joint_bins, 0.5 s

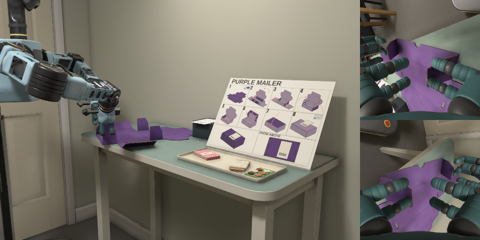R joints 64 62 -84 122 103 -50 -51, 363 -69 861, -8 67 -73, -9 73 68, 30, tips 19 -23 109, 19 23 109, -19 23 109, -19 -21 109. L joints 91 62 -117 133 85 -29 -18, 349 53 861, 8 -67 -74, -9 73 -68, 30, tips 19 23 109, 19 -23 109, -19 -23 109, -19 20 109. Torso joints 652. Base. Camera 345 -1423 1126, 24 95 -17, 97 -25 0

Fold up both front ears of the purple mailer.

125 110 113 118 107 140 139 69 128 128 128 128 128 128 128 128 128 128 127 128 111 103 127 112 92 136 159 69 128 128 128 128 128 128 128 128 128 128 131 129 128 128 128 128
